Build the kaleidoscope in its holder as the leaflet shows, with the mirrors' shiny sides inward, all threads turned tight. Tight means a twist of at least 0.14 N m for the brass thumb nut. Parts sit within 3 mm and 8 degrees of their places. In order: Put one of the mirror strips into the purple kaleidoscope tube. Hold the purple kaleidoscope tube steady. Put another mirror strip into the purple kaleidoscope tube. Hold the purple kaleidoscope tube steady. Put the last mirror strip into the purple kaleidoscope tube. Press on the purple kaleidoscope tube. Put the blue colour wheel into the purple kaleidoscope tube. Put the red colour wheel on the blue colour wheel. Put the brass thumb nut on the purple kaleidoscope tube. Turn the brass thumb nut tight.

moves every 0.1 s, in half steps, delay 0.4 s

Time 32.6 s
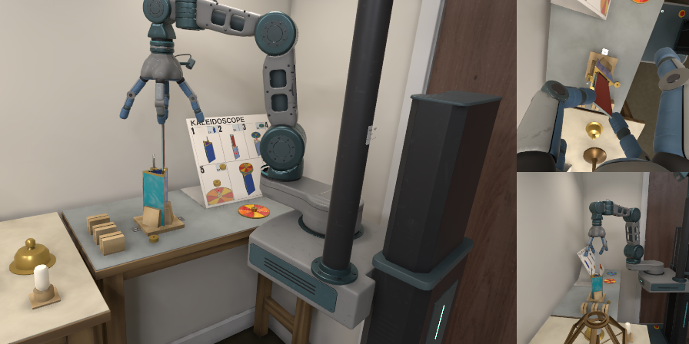C519 R440551503500600500511500401033t500474656i598500655m500526657r401500655e511495491

hold
hold
R501500498
hold
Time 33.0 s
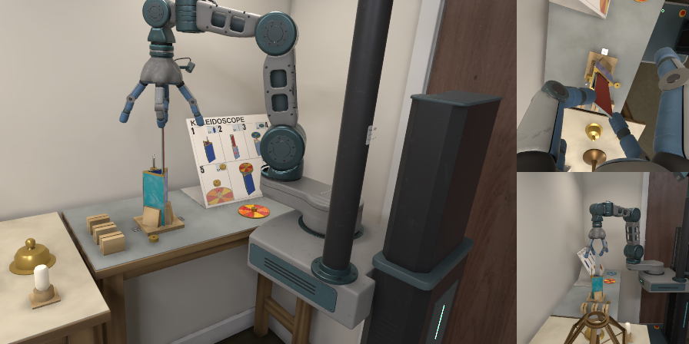C519 R440553503500600500511500401033t500474656i598500655m500526657r401500655e511495491

R500500500t500514494i499500501m500475487r501500501
R500502500
R502520501
R502542501
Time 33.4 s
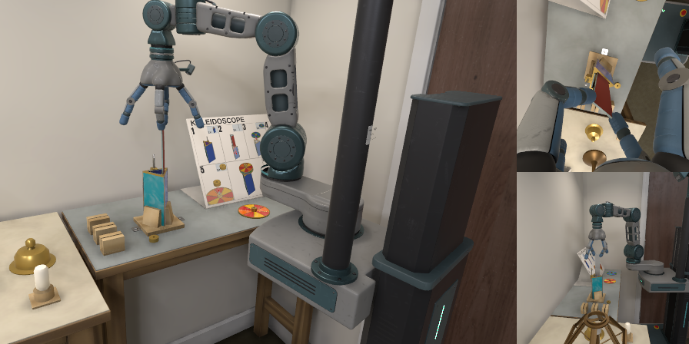C519 R440555503500600500511500401033t500474656i598500655m500526657r401500655e511495491

R502570501
R502592501
R503600502
R502594501
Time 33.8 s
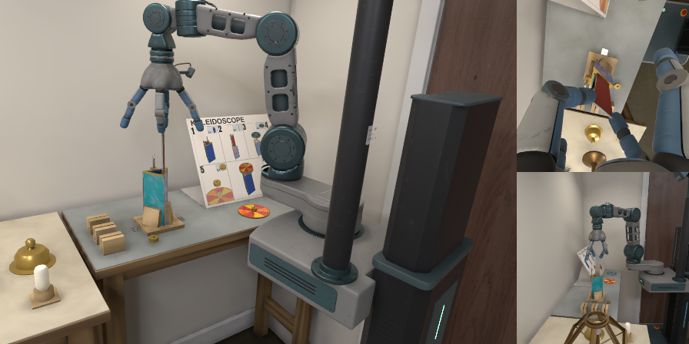C519 R441556503500600500511500401033t500474656i598500656m500526657r402500656e512495491

R500570500
R500544500
R502520501
hold
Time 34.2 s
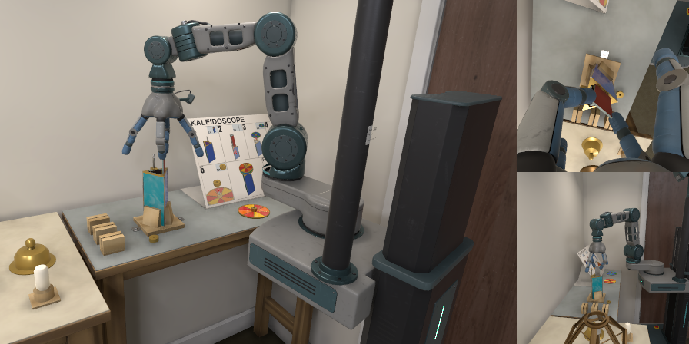C519 R441577503501600500511500401033t500474656i597500656m500526657r402500656e510495492

hold
Rt500510497m500480491r501500500
Rt500492504i499500500m500500501
Rt500469508i497500501m500532508r503500501
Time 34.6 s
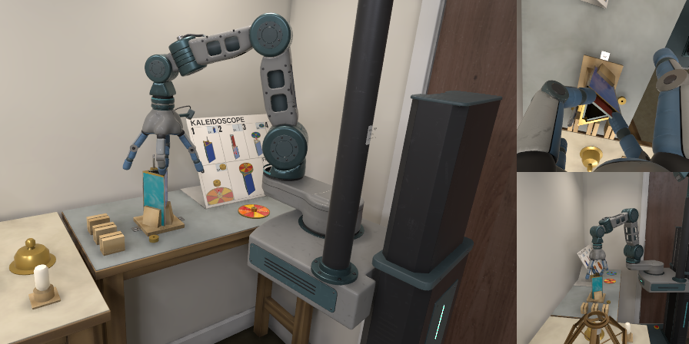C519 R441585503500600500511500401033t500474656i597500656m500526656r402500656e508496493

Rt500448504i497500501m500552506r503500501
Rt500445500i497500501m500555502
Rt500461494m500539496
Rt500479494m500527493
Rt500491497
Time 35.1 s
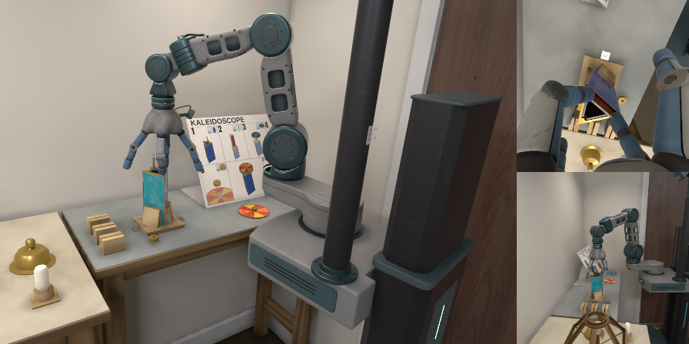C519 R441585503500600500511500401036t500471658i597500656m500526657r403500656e508496493

R500500500m500509497
R500492500t500512500i488500500m500491499r513500500
R500476500t500512500
R502456501t500511500i488500500m500489500r512500500
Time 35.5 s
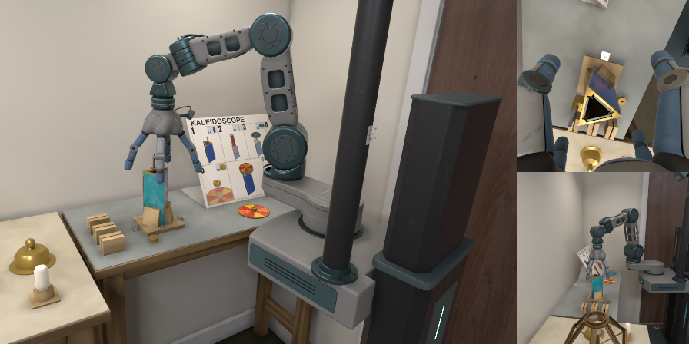C519 R441585503500600500511500401150t500412659i594500657m500581661r406500657e508496493

R503436502t500510499i489500499m500490499r511500499
R516434509t500511500i489500500m500490500r512500500
R535448520500504500500t500511500i488500500m500490500r512500500
R557474533500508500500t500510500i489500500m500489500r511500500
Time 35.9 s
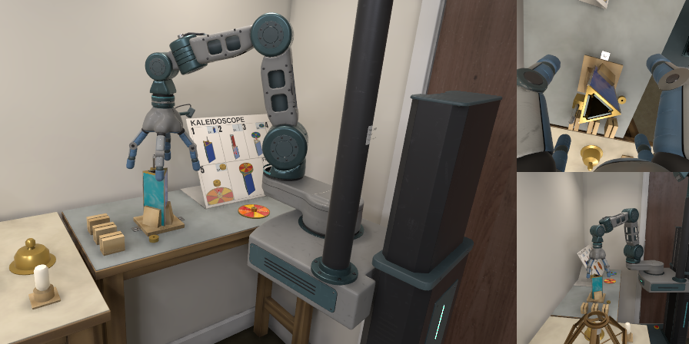C519 R441583503500600500511500401149t500417658i585500658m500585658r415500658e509496493

R577504544498510499500t500504500i495500500m500491500r505500500
R586522551500510497500t500504500i495500500m500496500r504500500
R591528554501510498500t500501500i499500500m500501500r501500500
R591528554500512500500t500505500i492500500m500494500r509500500
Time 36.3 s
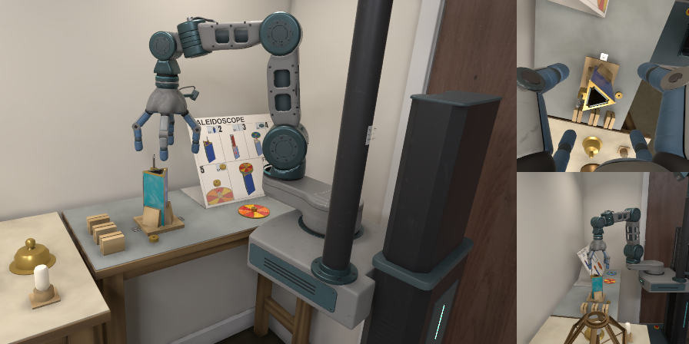C519 R444571505499600500510500401126t500429658i572500658m500573658r428500657e515495493

R591528554500512500500t500501500i499500500m500498500r502500500
R590530553501512498500t500505500i492500500m500492500r508500500
R591530552501512498500t500499500i502500500m500501500r497500500
R591528552501512498500
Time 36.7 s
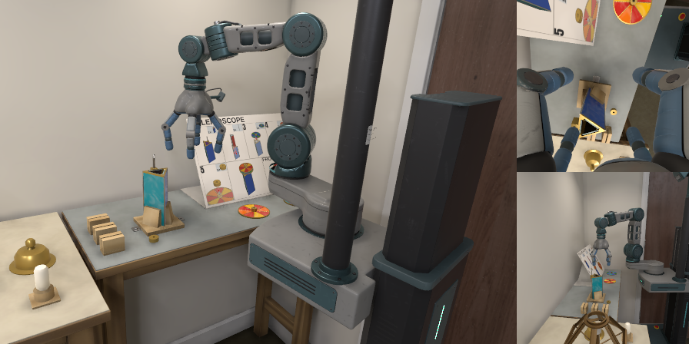C519 R462574515500600500503500400113t500435658i566500658m500566658r434500657e530494494

R591528554500510500500t500497500r496500500
R591530554500510500500
R590530553501512498500
R590528553501512498500
